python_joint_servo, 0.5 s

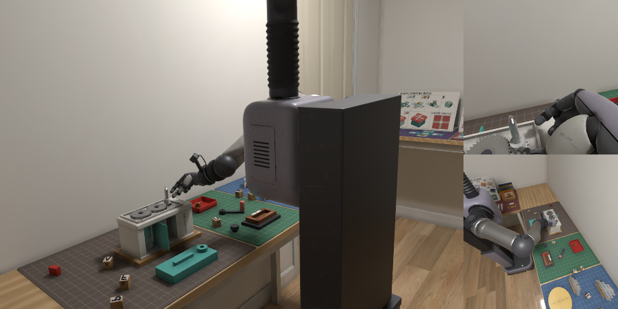R joints 99 46 48 120 -3 49 -2, 524 -34 158, 39 72 -58, 88 -48 -1, 20, tips 13 16 104, 13 62 105, 5 36 62, -8 34 55. Torso joints 831. Base. Camera -437 639 552, 69 -68 -23, -71 -70 -5
arm.servo_j([1.727, 0.799, 0.845, 2.092, -0.056, 0.852, -0.027])
arm.gripper.move(0.020)
arm.move_thumb(0.013, 0.016, 0.104)
arm.move_index(0.013, 0.062, 0.105)
arm.move_middle(0.005, 0.036, 0.062)
arm.move_ring(-0.008, 0.034, 0.055)
torso.move(0.831)
base.move(0.000, 0.000, 0.000)

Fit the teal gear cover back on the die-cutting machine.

arm.servo_j([1.842, 0.894, 0.808, 2.189, 0.004, 0.825, -0.088])
